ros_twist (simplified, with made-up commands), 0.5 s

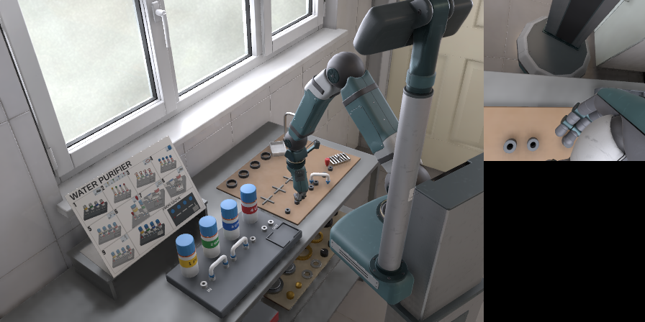R 506 29 107, 57 -20 -80, -75 27 -60, 32, tips 16 23 124, 22 70 125, 4 70 125. Base. Camera -571 822 1166, 72 -39 -57, -51 -86 -6

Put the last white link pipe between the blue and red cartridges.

twist: {linear: {x: 0.080, y: -0.213, z: -0.009}, angular: {x: 0.00, y: 0.01, z: -0.46}}
gripper: {position: 0.032}
thumb: {thumb_x: 0.000, thumb_y: 0.000, thumb_z: 0.000}
index: {index_x: 0.000, index_y: 0.000, index_z: 0.000}
middle: {middle_x: 0.000, middle_y: 0.000, middle_z: 0.000}
cmd_vel: {linear: {x: 0.000, y: 0.000}, angular: {z: 0.000}}
